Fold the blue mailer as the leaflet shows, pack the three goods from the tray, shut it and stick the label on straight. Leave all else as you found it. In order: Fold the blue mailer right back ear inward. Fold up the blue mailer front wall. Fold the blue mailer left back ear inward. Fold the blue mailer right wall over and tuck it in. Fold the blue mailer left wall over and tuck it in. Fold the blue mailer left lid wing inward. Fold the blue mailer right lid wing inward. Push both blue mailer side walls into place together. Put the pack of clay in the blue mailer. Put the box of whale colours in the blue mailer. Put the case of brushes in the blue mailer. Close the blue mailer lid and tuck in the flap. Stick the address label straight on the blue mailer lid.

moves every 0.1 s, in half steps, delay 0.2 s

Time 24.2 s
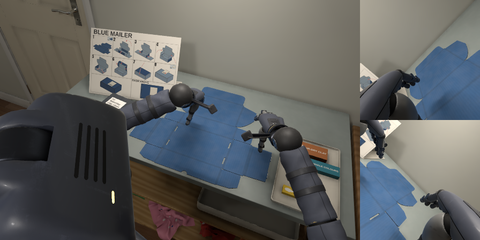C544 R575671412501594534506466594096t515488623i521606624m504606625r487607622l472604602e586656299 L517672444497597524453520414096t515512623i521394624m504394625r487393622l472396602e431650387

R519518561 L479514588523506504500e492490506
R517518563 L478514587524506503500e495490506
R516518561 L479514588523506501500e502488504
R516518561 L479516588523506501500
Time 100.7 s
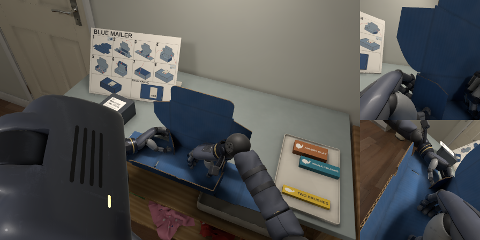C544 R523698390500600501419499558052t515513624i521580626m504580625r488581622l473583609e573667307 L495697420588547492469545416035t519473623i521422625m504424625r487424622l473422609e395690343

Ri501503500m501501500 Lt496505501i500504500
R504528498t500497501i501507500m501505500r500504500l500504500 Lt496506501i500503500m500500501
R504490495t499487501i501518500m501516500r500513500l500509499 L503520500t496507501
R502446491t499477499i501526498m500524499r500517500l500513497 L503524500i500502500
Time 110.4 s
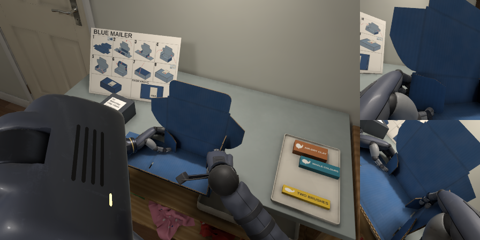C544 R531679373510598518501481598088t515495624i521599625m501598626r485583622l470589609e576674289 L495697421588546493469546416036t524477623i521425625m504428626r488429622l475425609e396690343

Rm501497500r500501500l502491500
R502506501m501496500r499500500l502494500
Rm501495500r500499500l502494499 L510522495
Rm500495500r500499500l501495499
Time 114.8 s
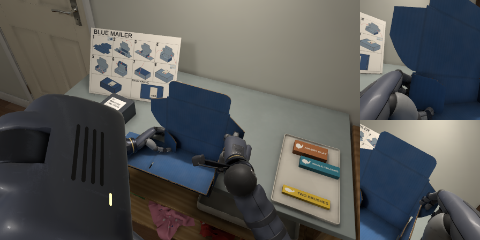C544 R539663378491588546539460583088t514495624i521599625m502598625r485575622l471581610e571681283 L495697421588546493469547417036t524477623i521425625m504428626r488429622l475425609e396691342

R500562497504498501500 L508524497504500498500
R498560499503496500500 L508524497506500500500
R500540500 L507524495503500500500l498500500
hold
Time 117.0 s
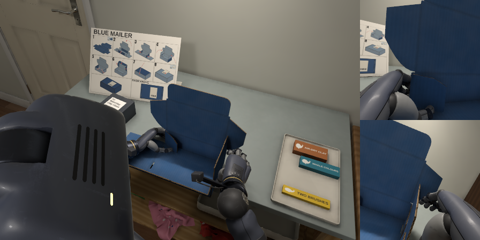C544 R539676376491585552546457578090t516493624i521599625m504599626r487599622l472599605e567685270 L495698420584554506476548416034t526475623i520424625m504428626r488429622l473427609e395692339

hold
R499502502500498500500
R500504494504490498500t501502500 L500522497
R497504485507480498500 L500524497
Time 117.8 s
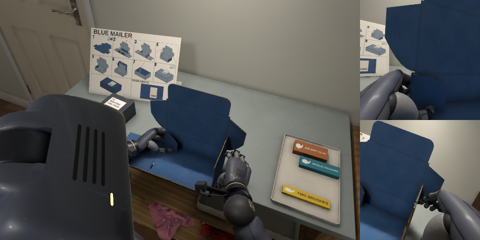C544 R537676372485581556533450580088t516496624i521599625m504599626r487599622l472599605e573679256 L495698420584554506475548416034t526475623i520424625m504428626r488429622l473426609e394691339

R455520464523490488500e444522430 Le496500499
R456514493505518491500e397570487
R468504509498522496500i502498501e413562512
hold
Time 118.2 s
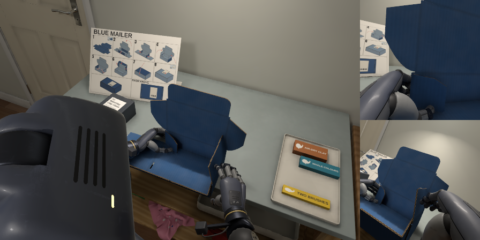C544 R530680363484571568518434573089t515495624i520600625m504599626r487599622l472599605e563682242 L495698420584554506475548416034t527475623i520424625m504428626r488428622l473426609e394691340

hold
Ri503499500
hold
R496502507498502499500
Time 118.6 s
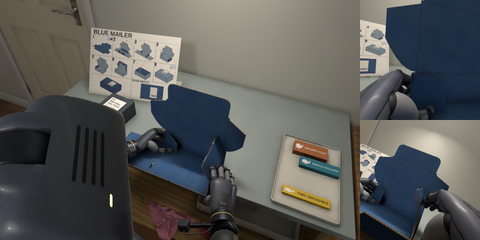C544 R527680363489572569523434572089t515495624i520598626m504599626r487599622l472599605e558685242 L495698420584554506475548416034t527475623i520424625m504428626r488428622l473426609e394691340

R490502512498516499500
R482502521497530497500i502500500
R487498534489524498500
R499496547479508500500
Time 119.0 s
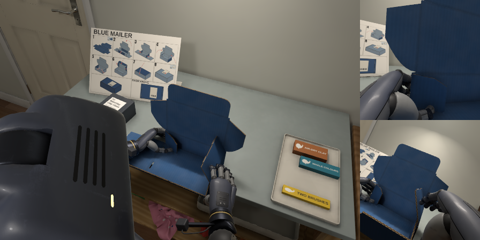C544 R526680364495572569528434570088t515495624i521597626m504599626r487599622l472599605e547691245 L495698420584554506475548416034t527475623i520424625m504428626r488428622l473426609e394691340

R505500552473492498500
R503504548470482495500
R499508541465480488500t501502501i501501500
R495512536459482483500t501503501
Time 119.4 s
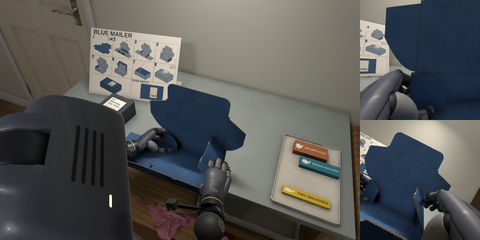C544 R526679372499581559529444578090t514493624i522598625m504599626r487599622l472599605e551693263 L495698420584554506475548416034t526474623i520424625m504428626r488429622l474427609e394691340

R494514529455488482500
R493514523458494482500t501505501
R493512518465498483500
R494512510472498486500t501506502
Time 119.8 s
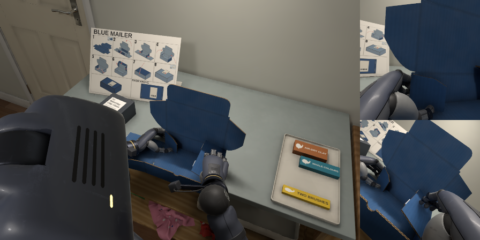C544 R525682376504594534515466593091t515492624i522598625m504599626r487599622l472599605e556690284 L495698420584554507476548416034t526474623i520424625m504428626r488429622l474427609e394691340

R494510492482490493500t501507502i499500500e510488522
R493506475490482496500e523490488
R494504476494484500500t500503500i499499500m501499500l500502499e519494484
Rt500505501i499495501m501496501l499500500
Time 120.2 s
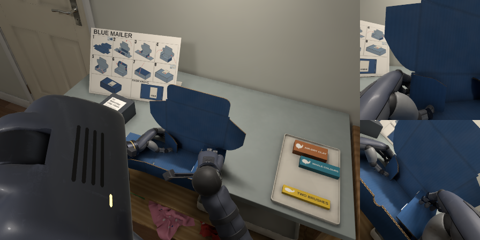C544 R525683375511597520508479598089t516497625i522599625m503602625r487599622l472599605e558687289 L495698420584554507476548416034t526474623i520424625m504428626r488429622l474427609e394691340

Rt500511501i499491501m500494500l500499500
Rt499496499i499500500m500496500l500499501
Rm500496500l501499501
R503504503497496500500t499494498i500499499m500495500r500497500l500490504 L503524497
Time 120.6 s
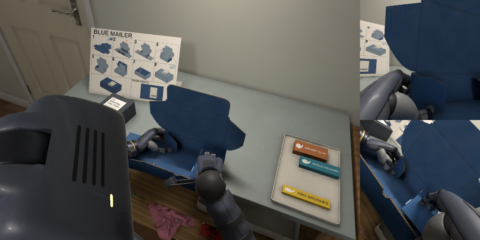C544 R524683373510598520503480598078t516505626i521595626m504601625r487599622l472599605e559687288 L495698420584554507476548416033t526474623i520424625m504428626r488429622l474427609e394691340

R513506503497470500500t500507499i501489500m500487501r500488500l500492503
R527506502497438500500t500510500i501488500l500489503
R533504505497426503500t500511500i500494500m501487501r500489500l500496500
R531502513496426505500t499499500i500495500m501489500l500499499
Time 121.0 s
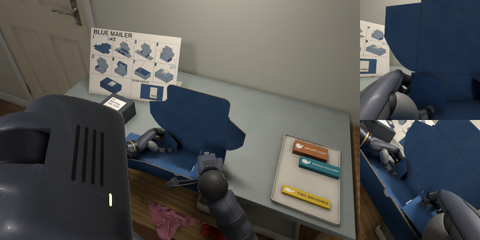C544 R525683373508598520488480597076t515502625i521590625m503596625r487591622l473588609e567683284 L495698420584554507476548416033t526474623i520424625m504428626r488429622l474427609e394691340

R526502525496430505500t499514500i500493500m500498500r500498500l499504498 L501524498
R522502532496432505500t501534495i500482498m500494499l499504498
R517502536493436505500t504550486i499474495m500490498r500499500l499503498e514468554
R514500536490440505500t503538487m500487498r500494500l499497498e498474572
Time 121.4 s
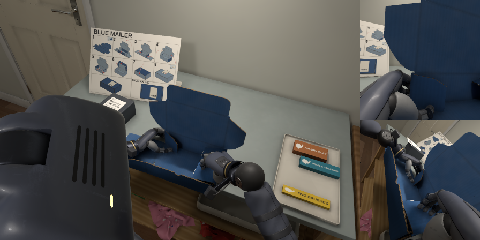C544 R530684375495598519441481578058t515511625i521581625m504586625r487584622l474583611e579673284 L495698420584554507476549416033t526474623i520424625m504428626r488429622l473427609e394691339

R503496537492448503500t501528491i499483497m500488499r500488500l499492498
R494494534493456499500t499517495i500493499m500494500r500488500l499490498
R486498528495470496500t497509498i501501501m500500501
R483500522495482493500t494505499i501506502m500504501
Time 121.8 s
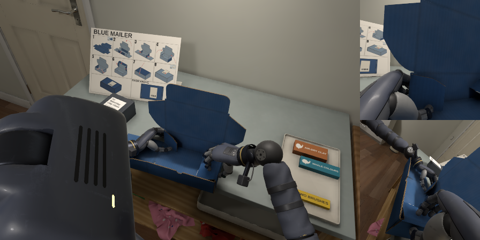C544 R534684381487599509415484549028t519526623i520564623m504573624r487576622l473577609e579667298 L494698421584553507477548416032t524472623i519423625m504428626r488430622l474427609e394691340

R483510517493492486500t493505499i501508502m500505501
R485518514492496482500t492505499
R489516509495498488500t494506499i500503501m500502501
Rt496506499m500502500
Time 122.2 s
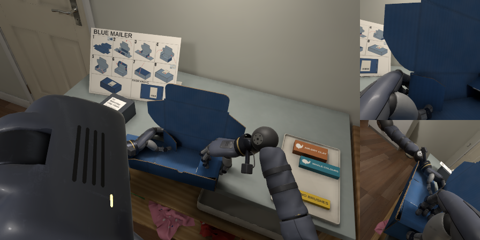C544 R532685383493600503409493540041t518516624i521569625m504576625r487571622l472573609e577665305 L494698421584553507477548416032t524472623i519422625m504428626r488429622l474427609e393691340

Rt498506499i500502500
R496504505500500500500i500501500m500501500
Rt499506500
R497504503t499506500i500502500
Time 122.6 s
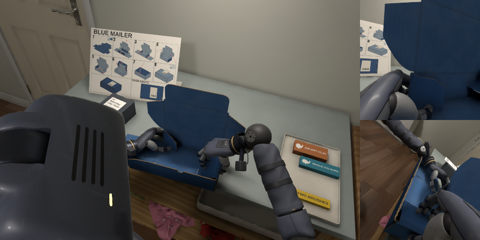C544 R532686384497600502408497540046t516514624i521571625m504578625r487571622l472573609e577665305 L494698421584553507477548416032t524472623i520423625m504428626r488429622l474427609e393691340

R499504504500498500500i500501500
R507508519498490499500
R515510534497480497500
R513508530497484497500t499505500i500499500 L509526492
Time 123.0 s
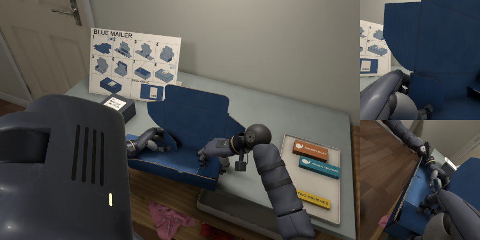C544 R532686385497600502407497538047t516514624i521573625m504578625r487571622l472573609e576664307 L494698421584553507477548416032t524472623i520423625m504428626r488429622l473427609e394691340

hold
hold
hold
R502502504
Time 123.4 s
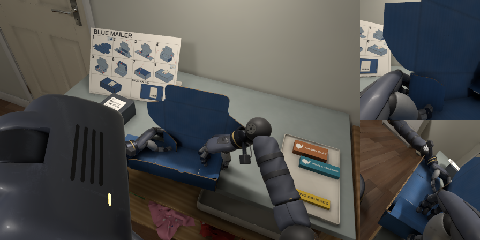C544 R534687388498600501405498531046t516515625i522574625m504578625r487571622l472573609e575662311 L494698421584553507477548416032t524472623i520423625m504428626r488429622l473427609e394691340

Rt499505499i499497500
R502508507500498497500t499509499i499495500m500499500r500499500
R502516510t499510499 L507526492
R502524510498500496500t498510499i500495499r500499500
R503530505497500495500t498511499i500496499m500499500
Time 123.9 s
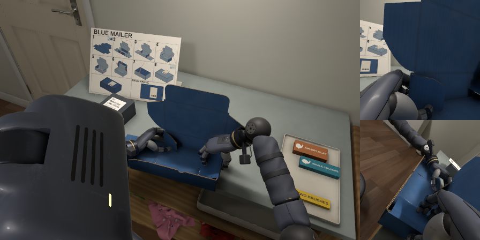C544 R534688389499600501405499531044t517516624i521572626m504578625r487571622l472573609e574662311 L494698421584553507477548416032t524472623i520423625m504428626r488429622l473427609e394691340

R503530503497500495500t499512498i500496499m500498499r500498500l500499500
R504528501498500496500t500513498i500496500
R503524500498500496500t501513498i500496500m500497500l500498500
R503522500498500496500t501512498i500496499r500498500
